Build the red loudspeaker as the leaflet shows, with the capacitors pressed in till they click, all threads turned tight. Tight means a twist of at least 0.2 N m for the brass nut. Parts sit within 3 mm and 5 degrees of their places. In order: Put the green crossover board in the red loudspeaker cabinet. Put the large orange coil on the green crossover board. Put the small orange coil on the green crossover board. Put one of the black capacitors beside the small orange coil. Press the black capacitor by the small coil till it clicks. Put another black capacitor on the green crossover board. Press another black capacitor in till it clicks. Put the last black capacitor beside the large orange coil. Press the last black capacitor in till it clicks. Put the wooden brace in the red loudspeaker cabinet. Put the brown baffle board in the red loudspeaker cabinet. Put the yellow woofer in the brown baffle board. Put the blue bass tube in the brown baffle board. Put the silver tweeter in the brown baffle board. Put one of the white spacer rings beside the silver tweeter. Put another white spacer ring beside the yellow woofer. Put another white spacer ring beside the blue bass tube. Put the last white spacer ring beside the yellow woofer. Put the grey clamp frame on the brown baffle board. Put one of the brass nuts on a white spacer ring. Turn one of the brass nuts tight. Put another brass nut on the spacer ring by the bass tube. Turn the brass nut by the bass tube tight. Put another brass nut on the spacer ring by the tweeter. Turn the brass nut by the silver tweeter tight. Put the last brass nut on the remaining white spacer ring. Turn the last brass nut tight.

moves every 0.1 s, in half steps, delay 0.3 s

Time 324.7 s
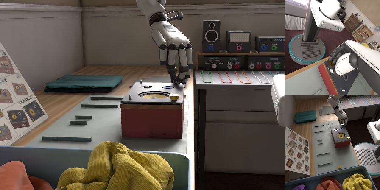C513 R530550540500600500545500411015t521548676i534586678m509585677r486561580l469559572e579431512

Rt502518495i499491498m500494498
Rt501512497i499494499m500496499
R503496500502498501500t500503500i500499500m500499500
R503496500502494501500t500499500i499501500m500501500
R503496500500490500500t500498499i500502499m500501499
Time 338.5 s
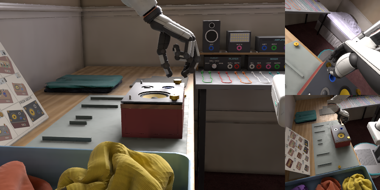C513 R530544542500600500600500508030t521541676i534593678m509592678r486557593l469557582e578425498

R521528593502476501500
R521532593502476501500
R519534591503478500500
R519532591504478501500
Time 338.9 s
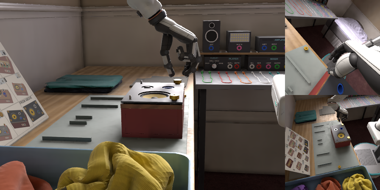C513 R534549560500600499597501524030t521541676i534593678m509592678r486557594l470556584e578427504

R521534590503476502500
R520534584502478501500
R517532575504480501500
R513526557504486501500
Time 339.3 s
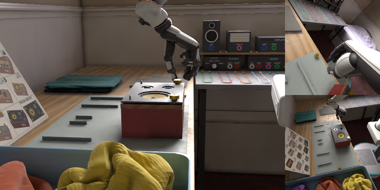C513 R538557583499600499590501543030t521541676i534593678m509592678r486557594l470556584e577432513

R510522537502490501500
R504510518
hold
hold
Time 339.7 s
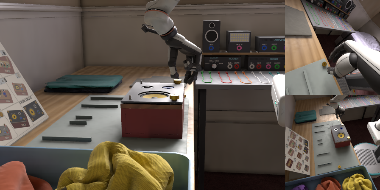C513 R541563595500600499585501552030t521541676i534593678m509592678r486557594l470556584e577436519

R501498498
R501506498
R501528498
R501550498503500500500
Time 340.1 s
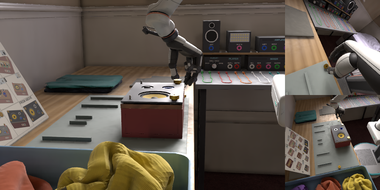C513 R541564597499600500585501553030t521541676i534593678m509592678r486557594l470556584e577436519

R501552498
R501542498
R501522498
hold
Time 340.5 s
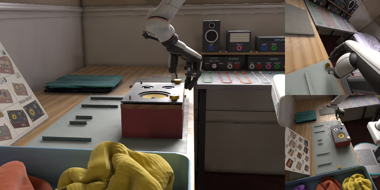C513 R541572597500600500585500553030t521541676i534593678m509592678r486557594l470556584e574440522

hold
hold
hold
hold
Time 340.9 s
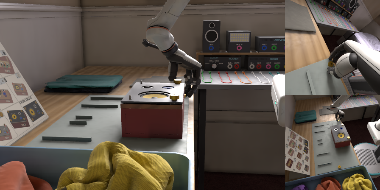C513 R541576597499600501585500553030t521541676i534593678m509592678r486557594l470556584e573442523

hold
Rt501502500i499495499m500497500
Rt501504500i499493499m500496500
Rm500496501
Rt500503500i500496500m500496500
Rt500503500i500496500m500495500
Rt500498500i500501500m500494499
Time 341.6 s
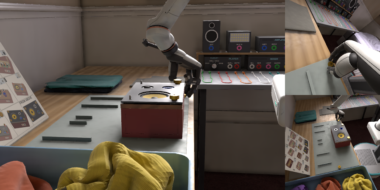C513 R541576597499600501585500553022t522544676i533587678m509589678r486557594l470556584e573442523

Rm500495500
Rt500503500i500498500m500500499
Rt501511498i499495499m500499499r500501497l500500498
Rr500500496l501500496
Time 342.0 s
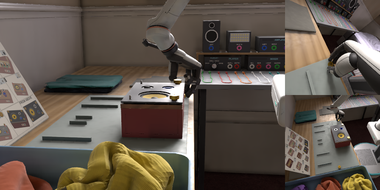C513 R541576597499600501585500553021t522542676i534586678m509583678r486557594l470556584e573442523

R501494496500496500500t500507498r500500496l501501496
R492480484500486500500t500507498i499495499m500497499r500500496l501501496
R480464470500474500500t500508497i499494498m500496498r500500496l501501496
R466454452500458500500t501509497r500501496
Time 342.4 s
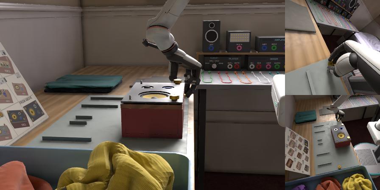C513 R541576596500600501584500554017t522546676i533585678m509584678r486557590l470556581e573441522

R457450441500446500500t501511497i499493498m500495498r500501496l500501497
R452450437500442500500t501513497r499501496l500501497
R450450436499442502500i499493498m500495498r499501496l500501497
R453452436499442502500r499501497l500501497
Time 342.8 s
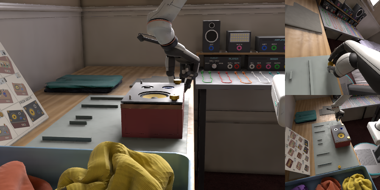C513 R534567587500600501564500577017t522546676i533585678m509584677r486558585l470557577e577432512

R453452436499440502500r500501497
R452454434499440502500
R450454436499440502500r500502499l500501499
R452458437499442502500
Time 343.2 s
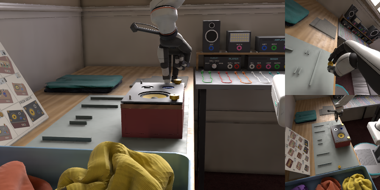C513 R521555571499600501518499598016t522547676i534585678m509584677r486559580l469559573e585422500

R452458437499442502500
R450462436497440500500
R452466440497442500500
R456476445499446502500
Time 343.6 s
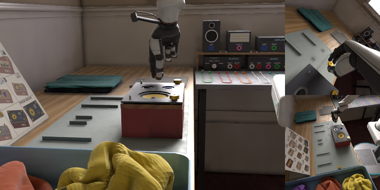C513 R510546557500600501473499596016t522547676i534585678m509584677r486560580l469560572e594416491

R463490453498456503500
R472508467496468502500
R484518481496480502500
R493514492
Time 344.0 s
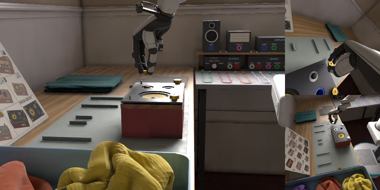C513 R501543545500600501440499580016t522547676i534585678m509584677r486560580l469560572e599414488

R500504500
hold
hold
hold
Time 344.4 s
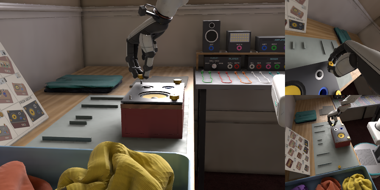C513 R500545543500600500435500576016t522547676i534585678m509584677r486560580l469560572e598414489

hold
R502498501
R502498504
hold
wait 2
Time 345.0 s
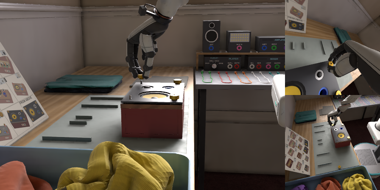C513 R500545543499600499435500576016t522547676i534585678m509584677r486560580l469560572e598414489

R501500498
R503502500502498501500
R502504501
R502504501500500500500
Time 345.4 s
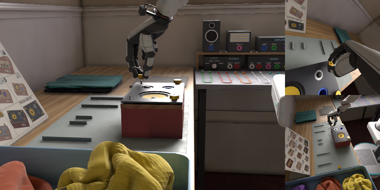C513 R500546544499600499435500576016t522547676i534585678m509584677r486560580l469560572e598414489

R502504501
R503504500
R503504500
R502498501
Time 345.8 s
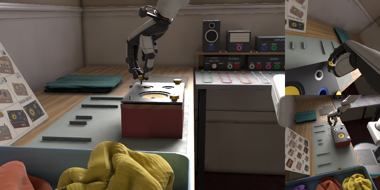C513 R500547544499600500435500576016t522547676i534585678m509584677r486560580l469560572e597415489

hold
R501498498
hold
hold
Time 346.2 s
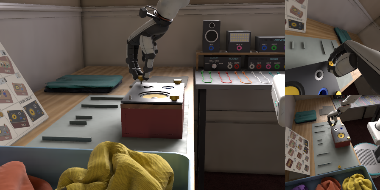C513 R500547544499600500435500576016t522547676i534584678m509584677r486560580l469560572e597415489

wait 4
R501496498
R502496497
R502498497
R501502498
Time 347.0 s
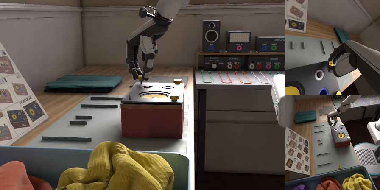C513 R500547544499600500435500576016t522547676i534584678m509584677r486560580l469560572e597415489

R500504500
R502504501
R503506500
R503504500
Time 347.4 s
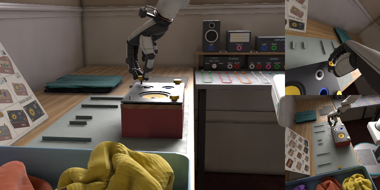C513 R500547543499600500435500576016t522547676i534584678m509584677r486560580l469560572e597415489

R503504500
R503504500
R501504498i498492497r499501499
hold
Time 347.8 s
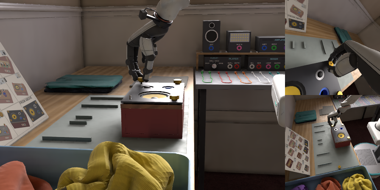C513 R500548543499600500435500576016t522547676i534585678m509584677r486560580l469560572e596415489

R503496500
hold
R503498500
hold
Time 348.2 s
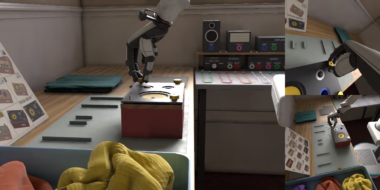C513 R500549543499600500435500576016t522547676i534585678m509584677r485561579l469560572e596415490

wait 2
R503498500500540500500
R504498498501578498500
R501498498501594498500
R501498498501598498500
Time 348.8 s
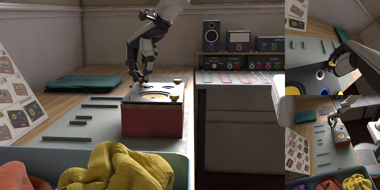C513 R500549543499600499451500587016t522547676i534585678m509584677r485561579l469560572e595416489

R501498498500600497500
R501498498500602497500
R500498500500604497500
R500498500498606499500
